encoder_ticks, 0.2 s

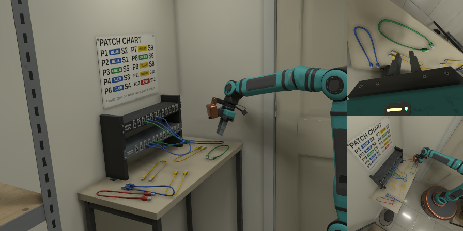R joints 16 1 101 22 70 -72, 697 -101 98, 24 29 -93, -76 64 1, 23. Camera -175 1374 599, 60 -76 -23, -79 -61 -6
2229,2063,3201,2295,2839,1229,23

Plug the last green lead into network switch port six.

2245,2092,3170,2434,2971,921,23
